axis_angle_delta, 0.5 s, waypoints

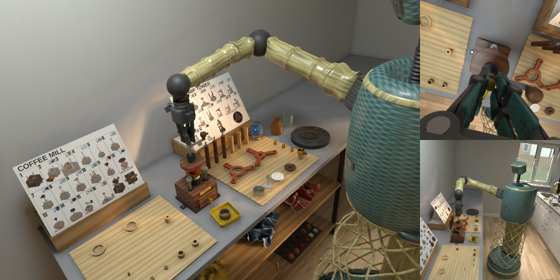R 746 -269 322, 0 -1 -100, -74 -67 1, 13. Base. Camera 585 813 968, 6 -85 -52, -99 0 -11

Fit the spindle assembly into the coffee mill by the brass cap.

position: 0.0 0.0 -1.3; rotation: 0.70 -0.71 0.06 0.6; gripper: 0.0
